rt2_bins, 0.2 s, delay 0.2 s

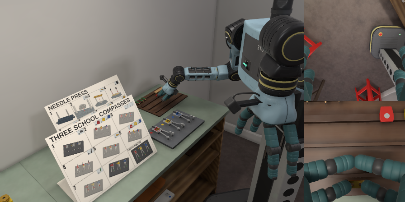R 365 -499 59, 32 -39 -86, -77 -64 0, 0, tips 19 -6 109, 19 7 108, -19 16 110, -19 -11 110. L 352 447 468, 0 0 -100, 0 -100 0, 112, tips 19 66 131, 19 -66 131, -19 -66 131, -19 66 131. Base. Camera 622 794 814, -12 -85 -51, -98 17 -5

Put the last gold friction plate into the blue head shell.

0 118 158 126 127 129 125 254 128 128 128 128 128 128 128 128 128 128 128 128 128 128 128 128 128 128 0 128 128 128 128 128 128 128 128 128 128 128 128 128 128 128
